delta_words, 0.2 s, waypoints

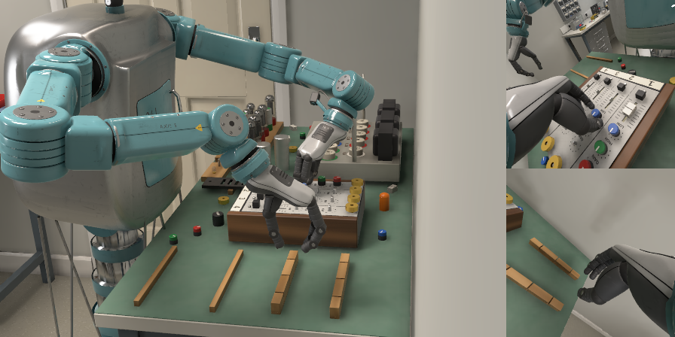R 36 510 988, -1 100 0, 97 1 -23, 30, tips 15 24 124, 24 69 126, 6 69 125. L 79 551 1340, -22 96 15, 56 0 83, 14, tips 15 -27 124, 15 -67 125, 6 -45 72. Base. Camera 643, -2 36 93, 100 6 0

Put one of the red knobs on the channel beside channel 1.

R right 0 tipright 1 open 1t500500500i500501500m500500500 L right 1 up 30 away 13 tipaway 0 open 1t500501500i500500500m500501501 B500499500
